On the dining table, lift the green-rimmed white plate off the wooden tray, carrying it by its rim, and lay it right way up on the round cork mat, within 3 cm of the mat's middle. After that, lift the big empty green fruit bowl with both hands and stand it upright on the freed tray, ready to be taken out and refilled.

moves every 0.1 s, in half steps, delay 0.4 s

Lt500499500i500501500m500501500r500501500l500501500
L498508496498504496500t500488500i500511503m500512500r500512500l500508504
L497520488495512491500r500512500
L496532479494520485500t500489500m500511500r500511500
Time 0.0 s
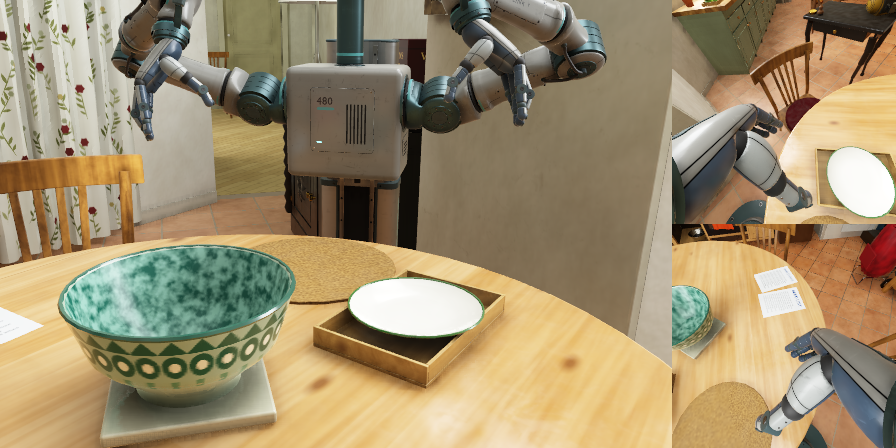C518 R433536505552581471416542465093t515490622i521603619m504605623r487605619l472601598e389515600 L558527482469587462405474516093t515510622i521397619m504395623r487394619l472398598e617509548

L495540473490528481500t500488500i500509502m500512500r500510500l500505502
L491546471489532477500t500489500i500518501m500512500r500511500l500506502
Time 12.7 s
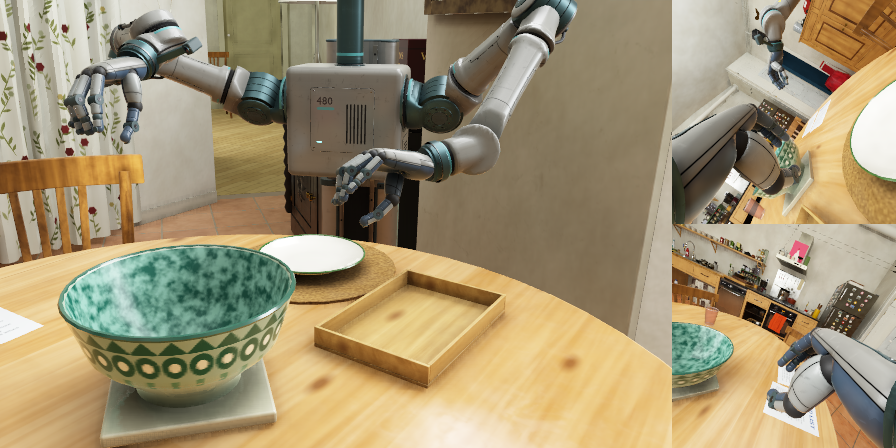C518 R418535462502586450456455422037t515520622i521572623m504573623r488575619l472577607e392512585 L506563466445571456579561499038t515479622i521426623m504426623r487426620l473424607e592491536

R524514448487464541500 L480492427485494490500e457508471
R528520451487466541500 L480494427487494488500e457512471
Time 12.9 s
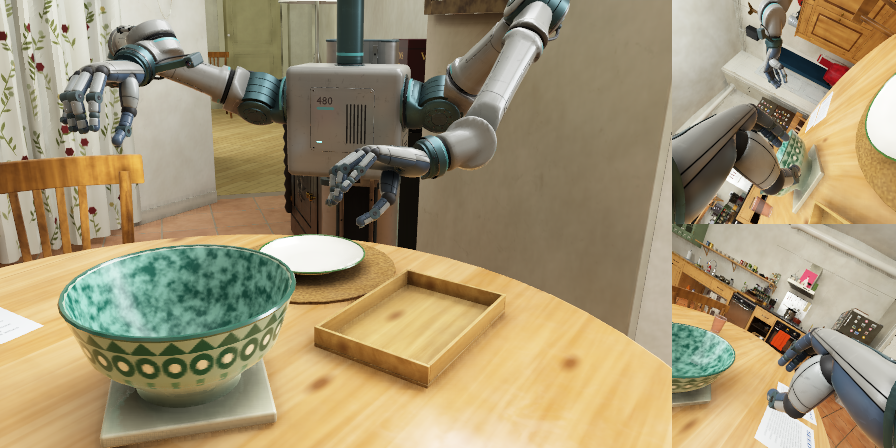C518 R419535456495583444473445421037t515521622i521573622m504573623r488575619l472577607e393512581 L503561458448571452582558498038t515479622i521426623m504426623r487426620l473424607e588491533

R529526455489466541500 L480496429487494488500e457516471
R529534457491464539500 L482496427485492490500
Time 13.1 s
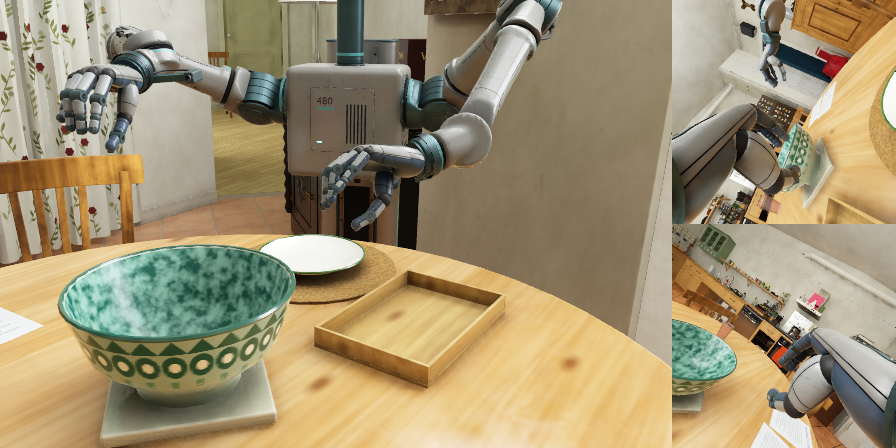C518 R421536449490579439492438422038t515521622i521574623m504574623r488575619l472577607e394512578 L501560450452570447584555497038t515479622i521426623m504426623r487426620l473424607e583492530

R529540459493464539500 L482496427485492490500
R527548461497466542500 L482498427487494490500
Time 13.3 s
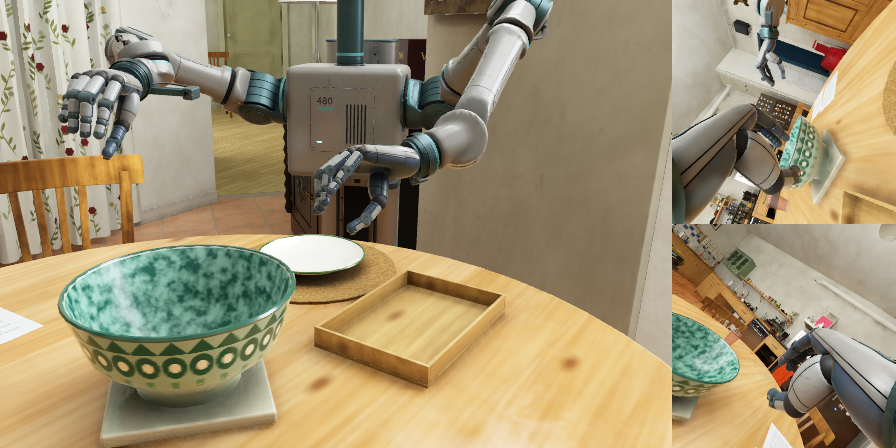C518 R424537444486574434513435425038t515521622i521574623m504574623r488575619l472577607e396513573 L499559442456569442586551496038t515479622i521426623m504426623r487426620l473424607e578493527

R526552465499466542500 L482500427487494490500
R520554470500470536500 L485500436487494490500
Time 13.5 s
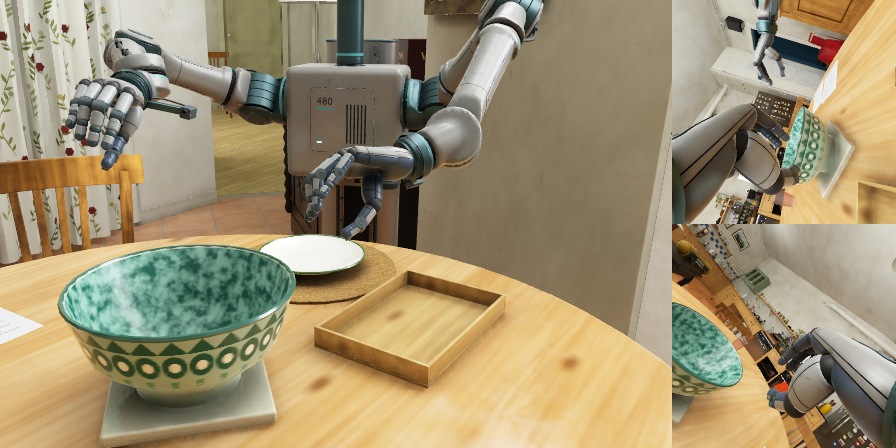C518 R427540439484569430532436430038t515521622i521574623m504574623r488575619l472577607e397514569 L497559434460568438588547495038t515479622i521426623m504426623r487426620l473424607e573495523

R513546477501476528500 L488500446489496493500
R508536485501482522500 L491498461491496495500
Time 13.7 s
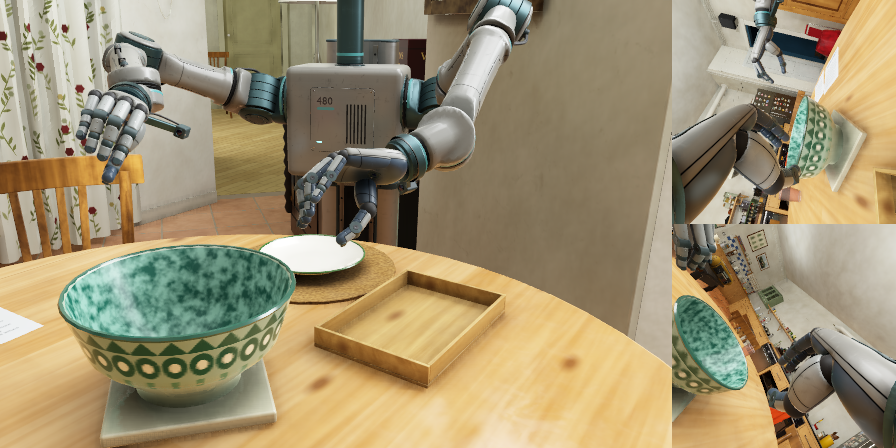C518 R429544435483567427546440435038t515521622i521574623m504574623r488575619l472577607e398515567 L495558428463567435589545496038t515479622i521426623m504426623r487426620l473424607e570496522

R507524491502488514500 L495498475
R504512496501494508500 L497498488
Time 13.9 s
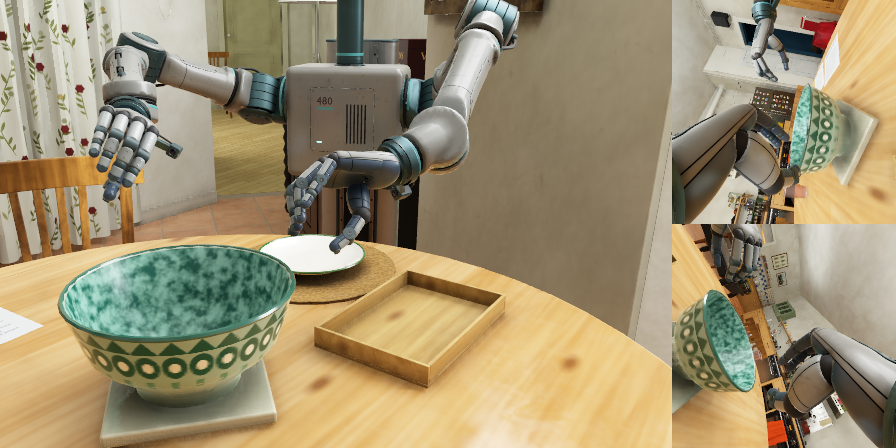C518 R433551430482563424567451444038t515521622i521574623m504574623r488575619l472577607e403516560 L493558418468564431591541495038t515479622i521426623m504426623r487426620l473424607e561501518

L500500496
R500500500
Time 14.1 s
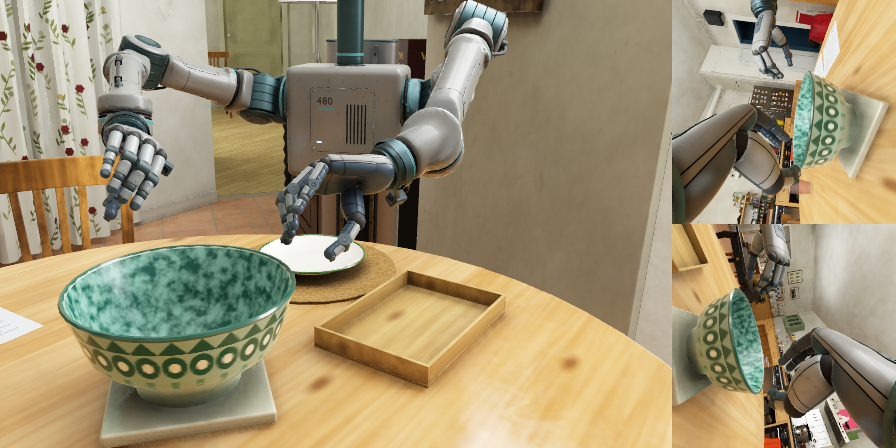C518 R434556428483562423576459449038t515521622i521574623m504574623r488575619l472577607e405517557 L492558412470563428592538495038t515479622i521426623m504426623r487426620l473424607e558504516

hold
R500502498 L500502498
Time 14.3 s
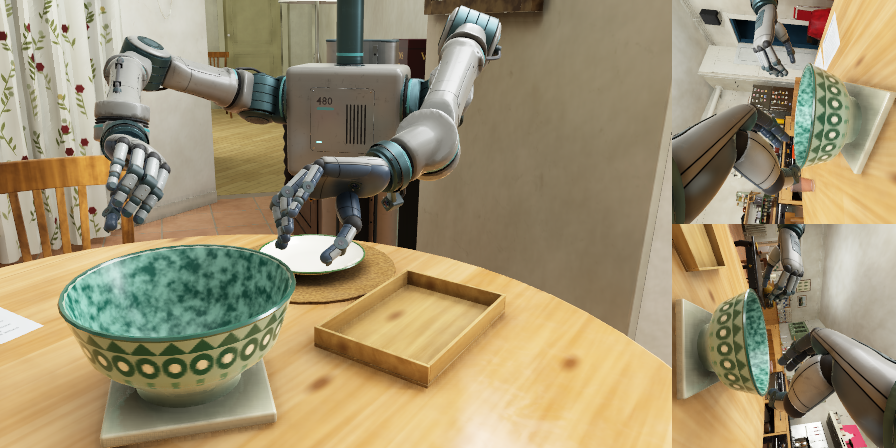C518 R434558427483562423579463452038t515521622i521574623m504574623r488575619l472577607e405517556 L491558410471562427593538496038t515479622i521426623m504426623r487426620l473424607e557505515

R501512494 L496512496
R501524488t500505500i500497500m500495500r500495500l500494500 L491522493t500495500i500504500m500505500r500506500l500505500
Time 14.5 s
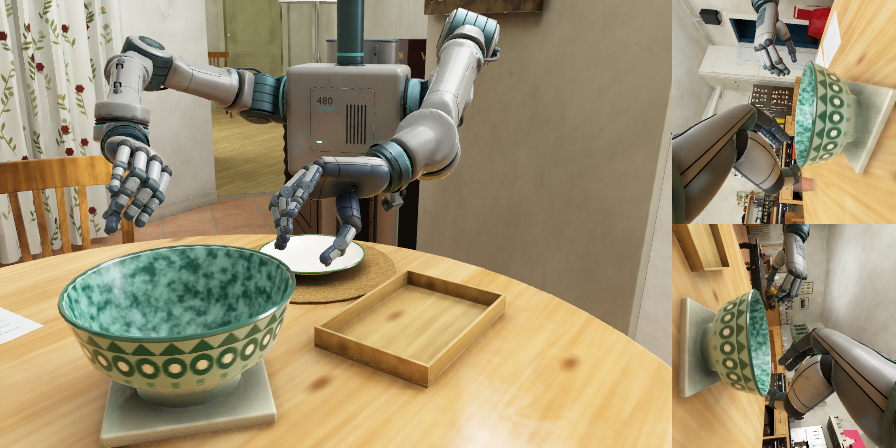C518 R434558427482561423580463452038t515521622i521574623m504574623r488575619l472577607e406517556 L491558410471562427593538496038t515479622i521426623m504426623r487426620l473424607e557505515

R500532482 L487530488
R501538478i500497500m500495500r500495500l500494500 L486534484t500495500i500504500m500505500r500506500l500506500
R501538478t500504500i500497500m500496500r500495500l500497500 L486536484t500496500i500505500m500504500r500503500l500504500
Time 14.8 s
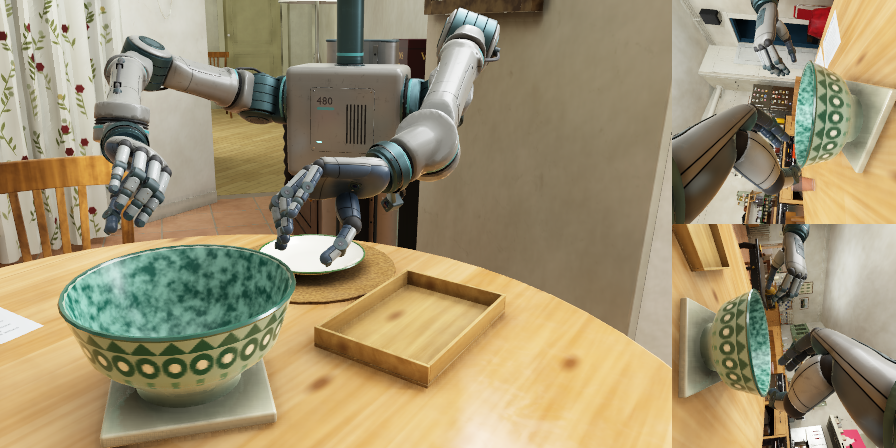C518 R434558427482561423580463452038t515521622i521574623m504574623r488575619l472577607e406518556 L491558410471562427593538496038t515479622i521426623m504426623r487426620l473424607e557506515

R501538478i500497500m500497500 L486536486i500501500m500501500
R500534480 L487530488498500500500t501485496i500508499m500505499
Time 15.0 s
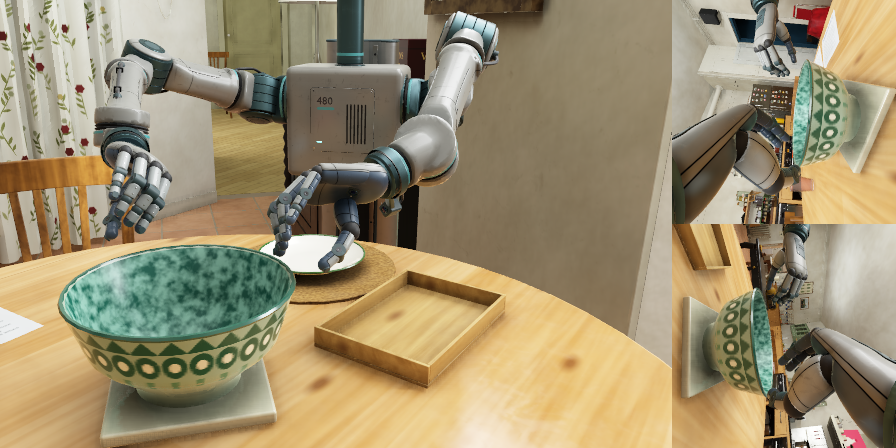C518 R434562425482561423580463452033t515524622i521572623m504572623r488572619l472573608e406521554 L490561409472562427593538496034t515477622i521428623m504429623r487429620l473427608e555509514

R500530484i500497500 L489526489t500495499i500503500m500502500
R501522488t500503499i500501500m500499500 L493520491t501487496i500509499m500505499
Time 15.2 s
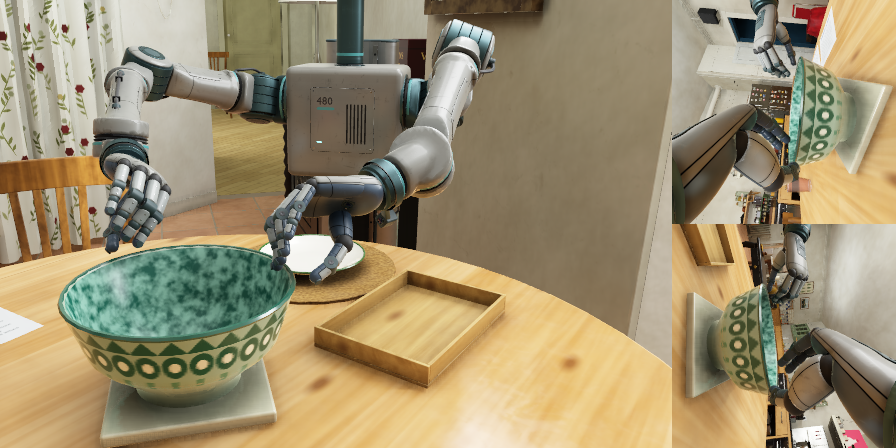C518 R435566423482562423580463452029t515526622i521571623m504569623r488570619l472570608e407525551 L488565407472562427593538496028t515474622i521430623m504431623r488432620l473430608e553513512

R501516492t501509497i500497499m500497499 L495514495t499507502i500498500m500499500
R500508496t500502500i500501500m500499500 L496508498t499507502
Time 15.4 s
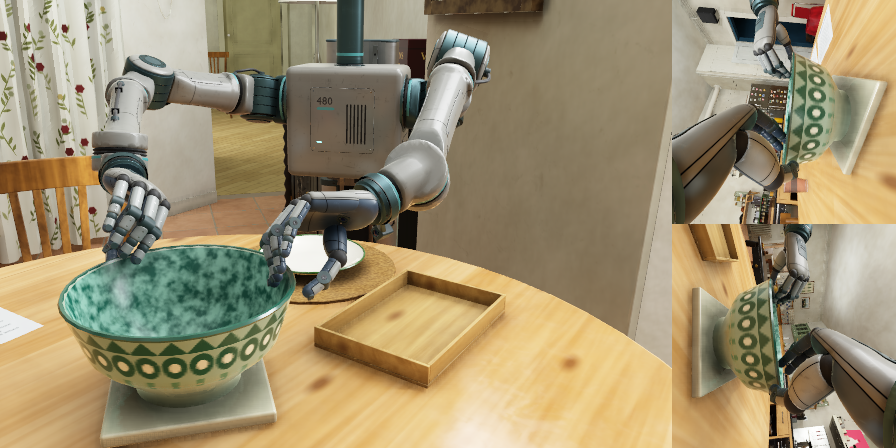C518 R435570421482562423580463452025t515528622i521569623m504567623r488567619l472569608e409528549 L487569405472562427593538496025t515472622i521432623m504433623r488433620l473431608e552516511

Rt500505499i500497500m500498500
Rt501509497i500495499m500498499r500496500l500495500
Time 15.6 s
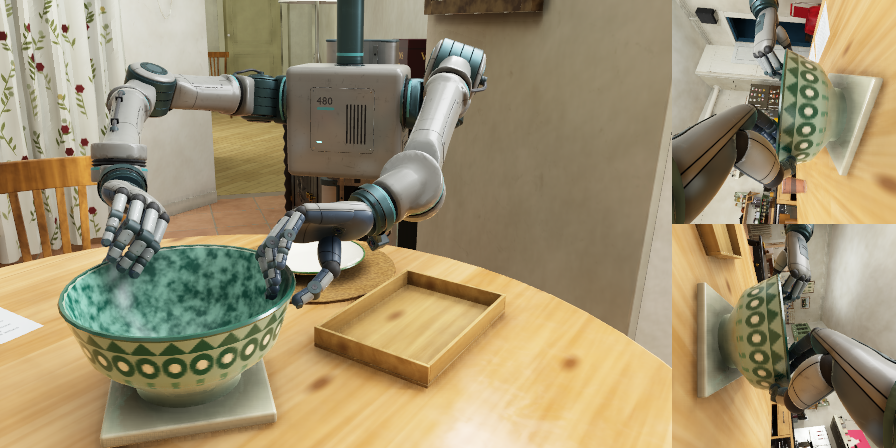C518 R434572419482562423580463452024t515528622i521568623m504566623r488566619l472569608e409530549 L486571404472562426593537496014t516464620i521436623m504435622r488433620l473432608e551518510

R500500500t501515494i499491498m500495498r500495500l500494500 Lt500496500i500502500m500504500r500506500l500506500
Rt503525488i499486496m500493497
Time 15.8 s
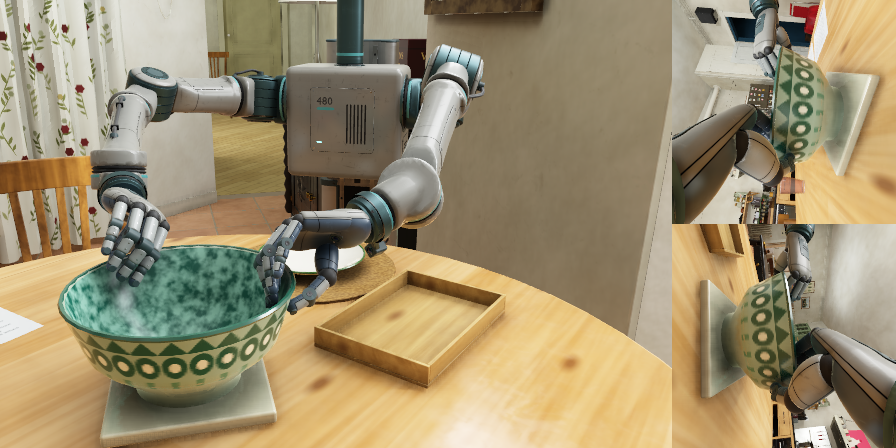C518 R435575418482561423580463452018t516533620i521567622m504565623r488566619l472569608e410532548 L485573404472562426593537496014t515465620i521437622m504436622r488433620l473432608e550520510

Rt505533480i499482494m500490496 Lm500504500r500506500
Rt504528482r501493498 Lt500496500i500502500m500504500r500506500l500504500
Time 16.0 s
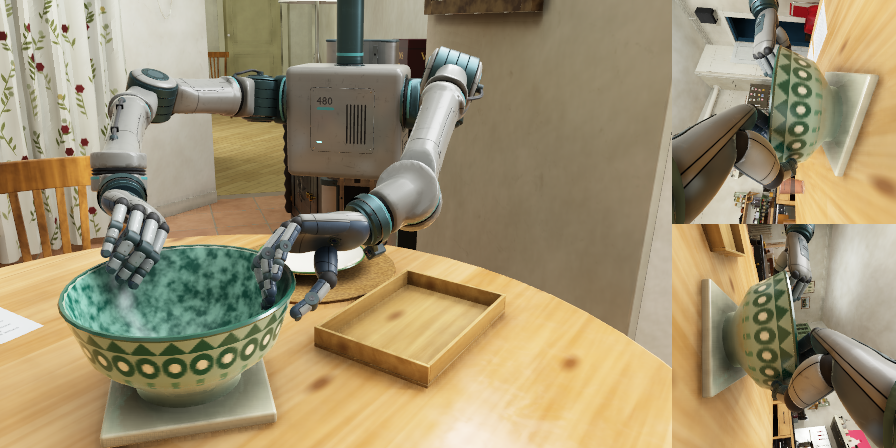C518 R435575418482561423580463452017t516533621i521566622m504564623r488566619l472569608e410532547 L485573404472561426593537496021t515470622i521434623m504434622r488433620l473432608e550520510

Rt504528482i500486495m501490496r501492497l500498500 Li500502500m500504500r500506500
R502496500500500498500t504529481i500484494m501489496l500497500 Lt500501500i500502500m500504500r500506500l500504500
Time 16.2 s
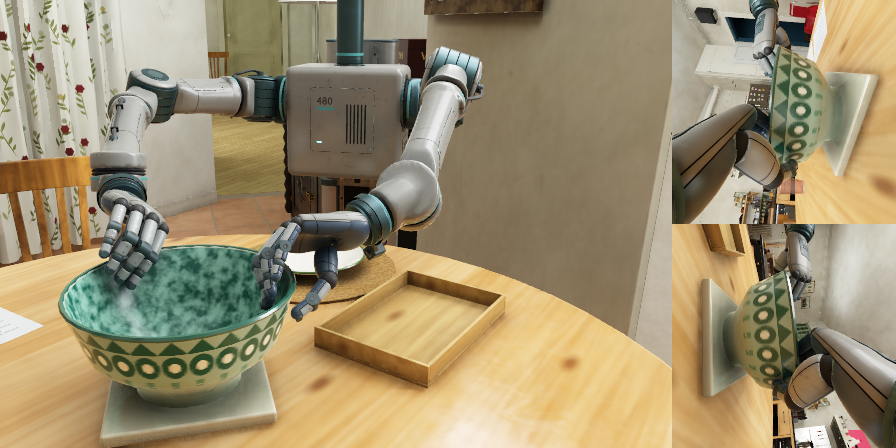C518 R434575418482561423580463452007t516539619i521560621m504561621r488562619l472564608e410532548 L485573404472561426593537496018t515468622i521435623m504436622r487436620l473435608e550520510

R502496498t505530481m501489496 Li500503499m500504500r500506500l500504500
Rr500494498 Lm500504500l500504500
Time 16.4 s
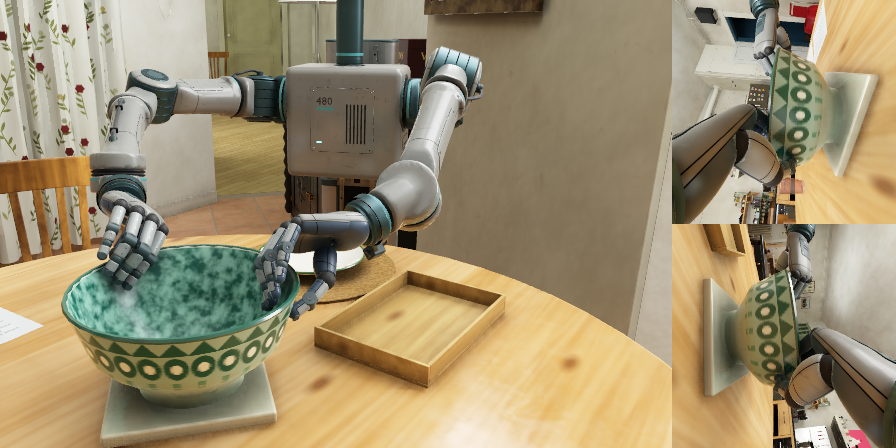C518 R434575418482561423580464452001t517543618i520557620m504560621r488563620l472563608e410532548 L485573404472561426593537496014t515466622i521437623m504439622r488439620l473437608e550520510

Rt505531480 Lm500504500l500505499
Li500499500m500504500
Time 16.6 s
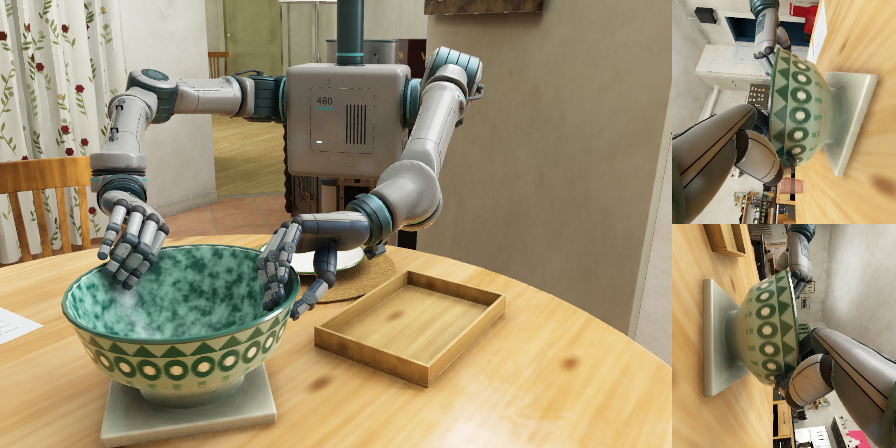C518 R434575418482562423580464452000t517543618i521556621m504559621r488562619l472562608e410532548 L485573404472561426593537496011t515465622i521438623m504441622r487444620l473440608e550520510

Li500498501
Li500497501
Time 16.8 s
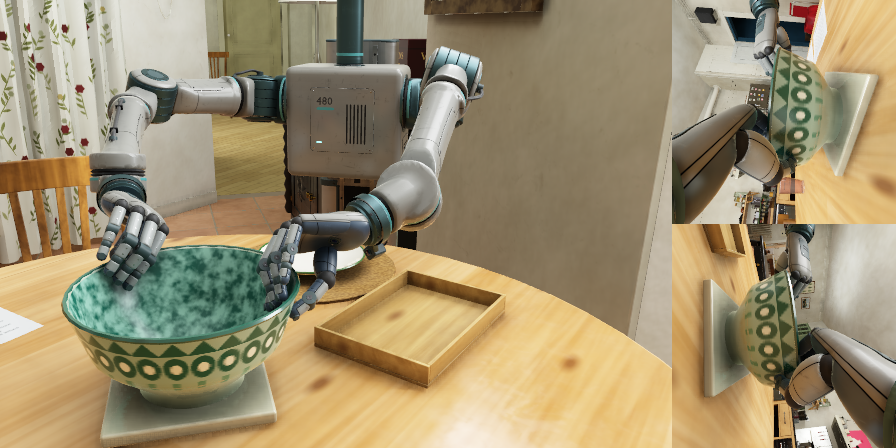C518 R434575418483562423580463452000t517542618i521556621m504559621r488562619l472560608e410532547 L485573404472561426593537496010t515467622i521440622m504444623r487447620l473442608e550520510

Lt502482494i500503499m500503498r500498499l500498501
Lt505467484i499514495m501508496
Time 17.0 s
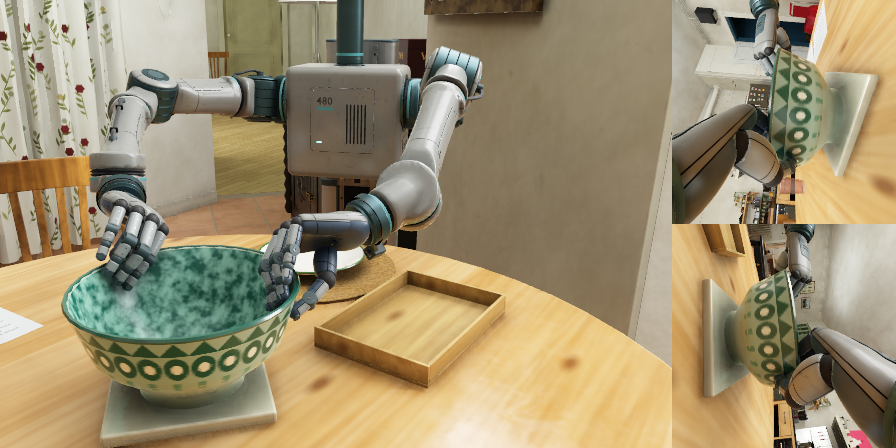C518 R434575418483562423580463452000t517542618i520556621m505559621r488562619l472560608e410532547 L485573404472561426593537496009t515467622i521441622m504446623r487448620l473445607e550520510

Lt507458474i499521492m501512494
Lt506463476m501514492r501508497
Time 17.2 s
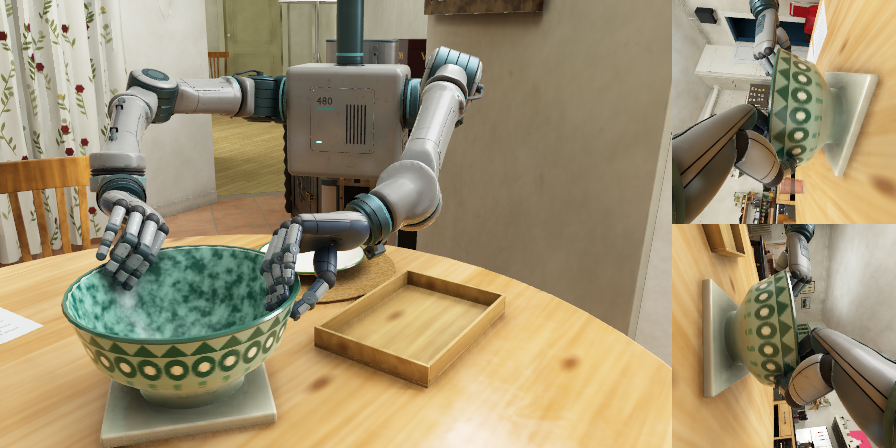C518 R434575418483562423580463452000t517542618i520556621m505559621r488562619l472560608e410532547 L485573404472561426593537496009t515467622i521439622m504448623r487448620l473447607e550520510

Lt506464477m500516491r501509496l500501500
Lm499517490
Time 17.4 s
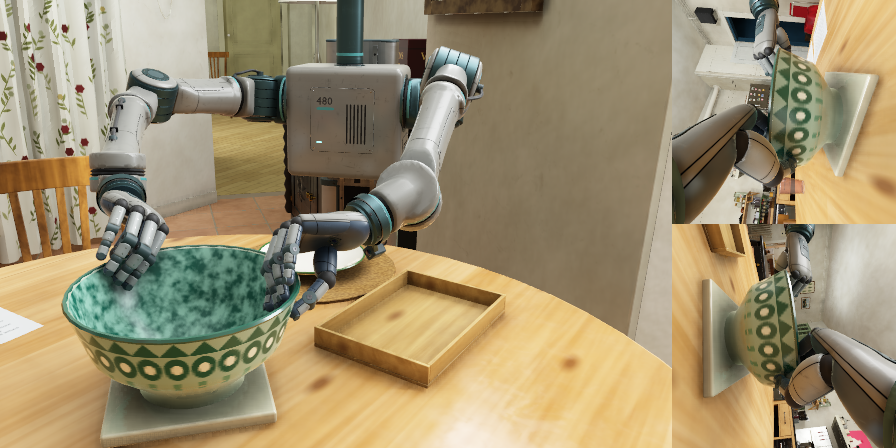C518 R434575418482562423580463452000t517542618i520556621m505559621r488562619l472560608e410532547 L485573403472561426593537496004t515463621i521441622m504448622r487447620l473445607e550520510

hold
R504496502 L498496502t506464476m500516491
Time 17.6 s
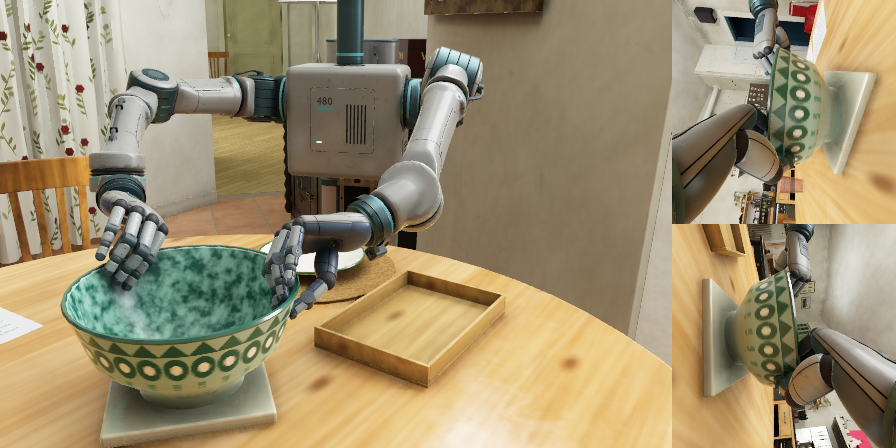C518 R434575418482562423580463452000t517542619i520556621m505559621r488562619l472560608e410532547 L486574403472561426593537496000t516460620i521445620m506447623r487445620l473444607e550520510

R504488502 L502488502500500500500
R507478505500500500500 L507478505
R519464510 L519464510e525468509
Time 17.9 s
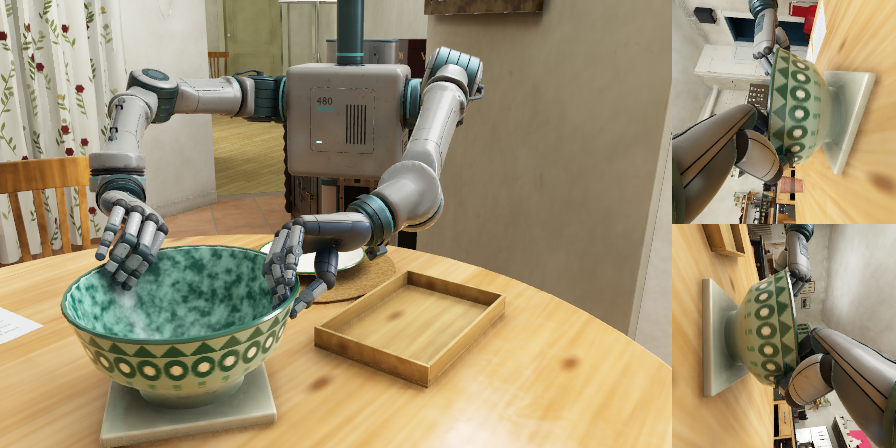C518 R434575418482562423580463452000t517542619i520556621m505559622r488562619l472560608e410532547 L486574403472562426593537496000t515460621i521446620m505448623r487447619l473445607e550520510

R534454520 L534452518
R553452532 L553448530
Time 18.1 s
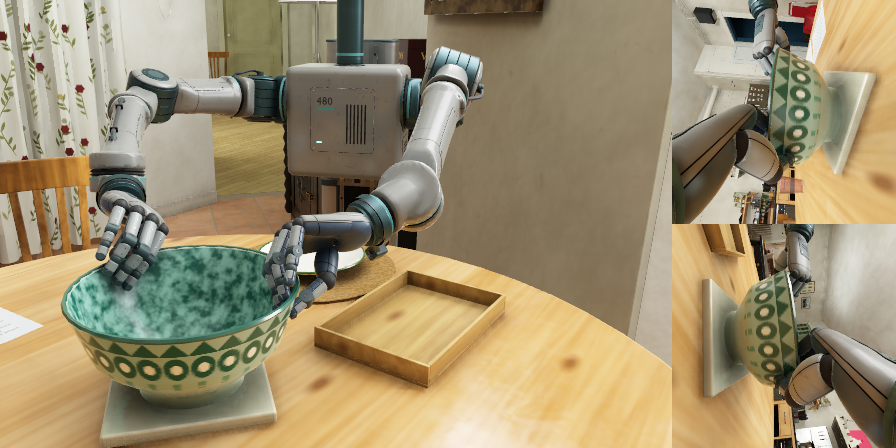C518 R434575418483562423580463452000t517542619i520556621m505559622r488562619l472560608e410531547 L486573403472562427593536495000t516460620i521446620m505448623r487447619l473445607e550520510

R566460542 L568458540
R573470545 L575470543
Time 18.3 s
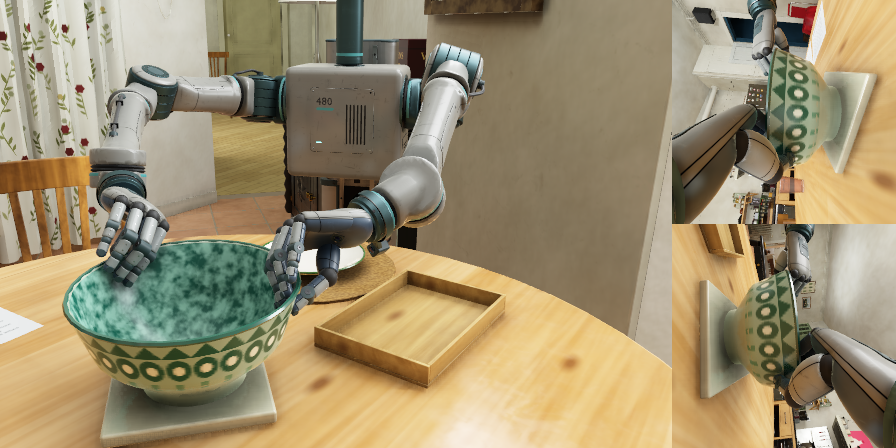C518 R436572418483563424580464452000t517542619i520556621m505559622r488562619l472560608e410528548 L488571404472562427593536495000t516460620i521446620m505447623r487447619l473445607e552517511

R575478543 L578480541t505465477m501517490r502507497
R575486543e495492507 L580486542502498502500e571468531
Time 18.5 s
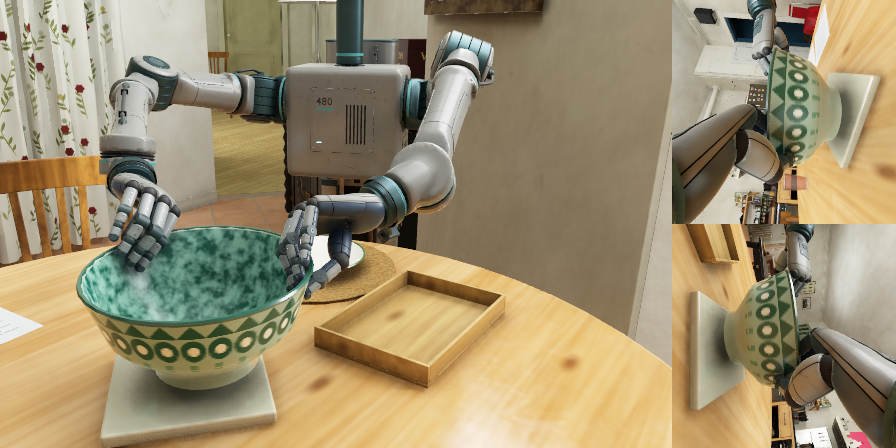C518 R441567421482562424580464452000t517542619i520556621m505559622r488562619l472560608e410523550 L493566407472562426593536495000t516460620i521446620m505447623r487447619l473445607e557510513

R577492545e495498505 L581490544
R577496547t504531479m500489495l500499500 L581494546
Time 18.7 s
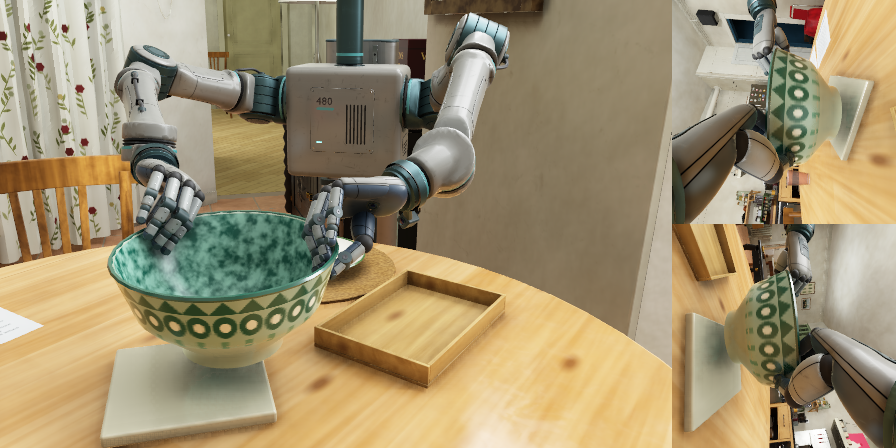C518 R449564426482562424580464452000t517542619i520556621m505559622r488562619l472560608e409519551 L501563411472561426593536495000t516460620i521446620m505447623r487447619l473445607e564504516

R577496545 L579498544
R575498545 L579500544
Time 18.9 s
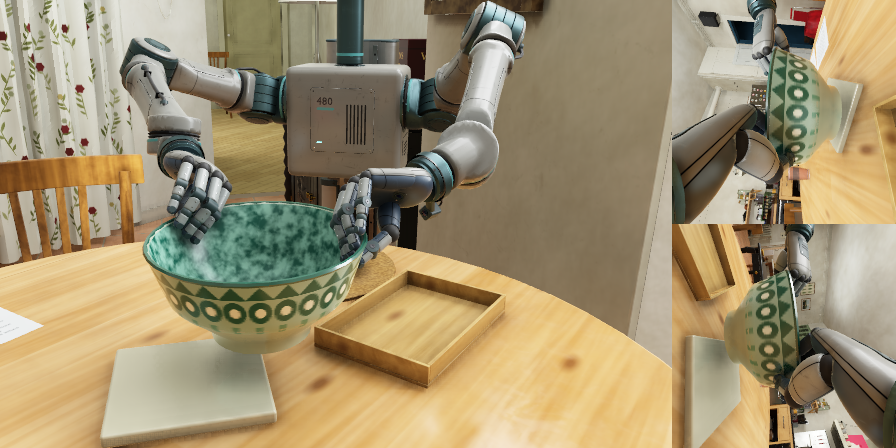C518 R458563430482562424580464452000t517542619i520556621m505559622r488562619l472560608e409517552 L509562416472561426593537495000t516460620i521446620m503447623r488447619l473445607e572501519

R577500545 L581500544
R577502545e516500486 L581502544
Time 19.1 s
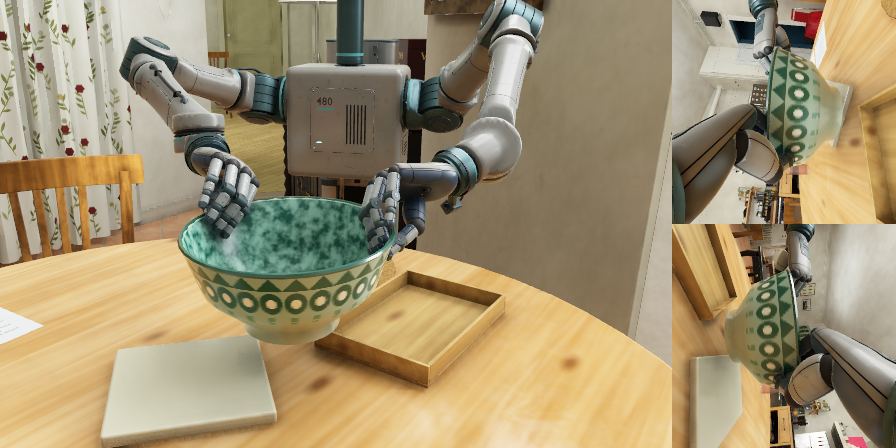C518 R466563435482562424580464452000t517543618i520556621m505559622r488562619l472560608e410516552 L518561421472561426593537496000t516460620i521446620m503447623r488447619l473445607e579498523

R577502545e520502482 L581504544
R575506545e524500481 L581506544
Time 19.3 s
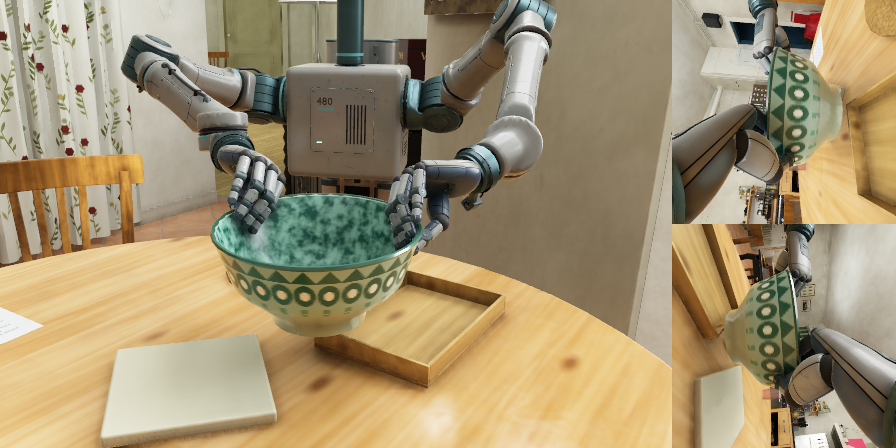C518 R475563439483562424580464452000t517542618i520556621m504559622r488562619l472559608e411515552 L526562425472561426593537495000t516460620i521446620m503447623r488447619l473445607e585496527

R573508543e529498479 L579508544t504465477m503518489r500506497
R564510540e529502479 L570512538
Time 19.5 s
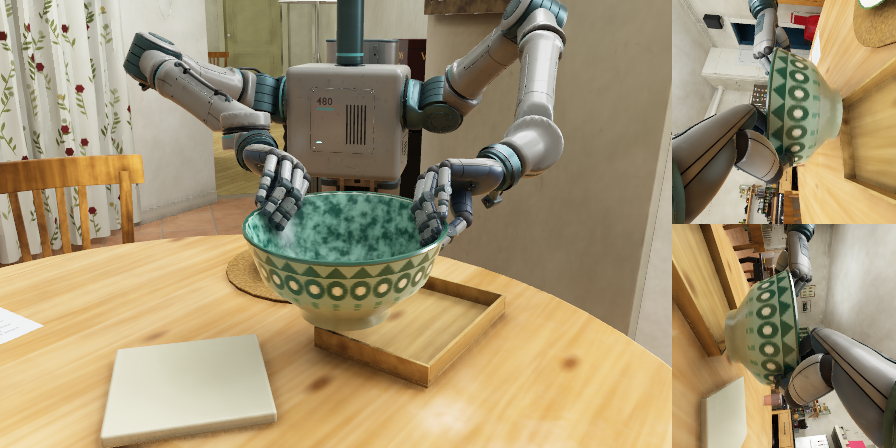C518 R483564444482562424580464452000t517542618i520556621m504559622r488562619l472559608e413515550 L534562430472561426593537495000t516460620i521446620m503447623r488447619l473445607e591495531

R551512532 L555512531
R534510522 L538510521
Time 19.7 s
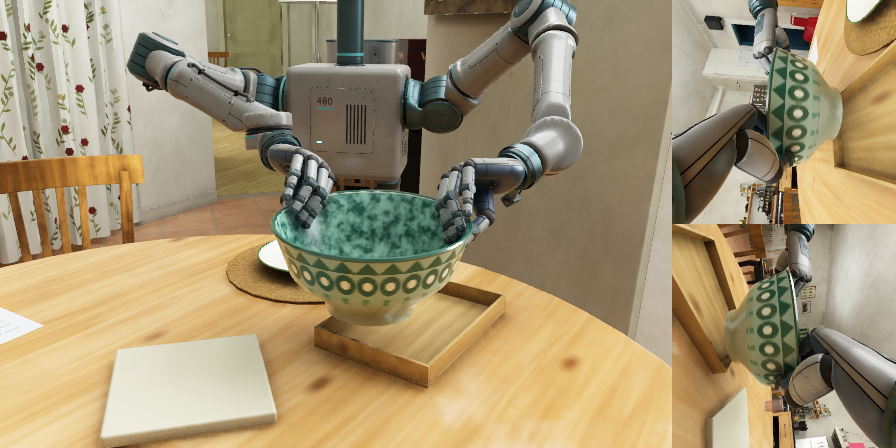C518 R492565448483562424580464452000t517543618i520556621m504559622r488562619l472559608e416515548 L543563434472561426593537495000t516460620i521446620m503447623r488447619l473445607e596495536

R522508515m501488494r500495498 L527510513
R511504509 L515504508
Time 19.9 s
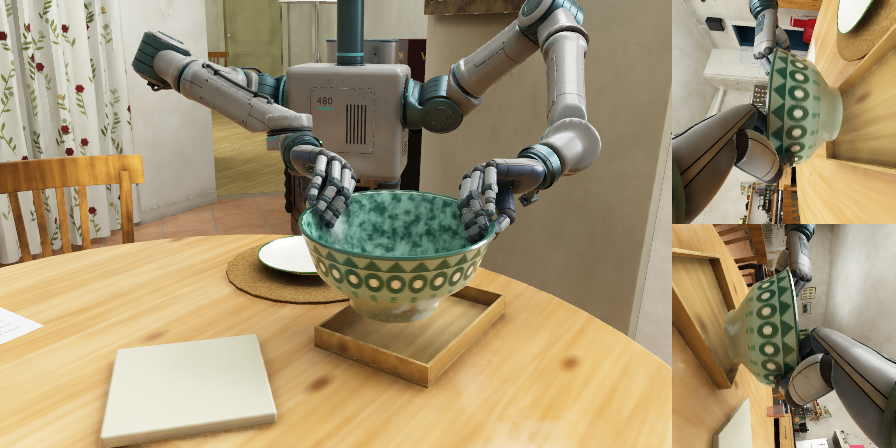C518 R499566453483562424580464452000t517543618i520556621m504559622r488562619l472559608e419514546 L550565438472561426593537495000t515460620i521446621m503447623r487447619l473445607e600495540

hold
hold
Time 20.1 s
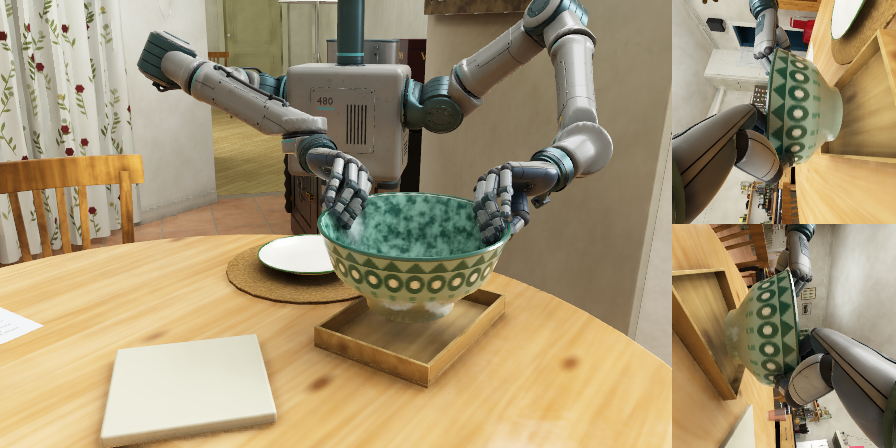C518 R504568455483562424580464452000t517543618i520556621m504559622r488562619l472559608e421514544 L554566441472561426593537495000t515460620i521446620m503447623r487446619l473445607e602495541

Lt504466478m502519488
L502498500
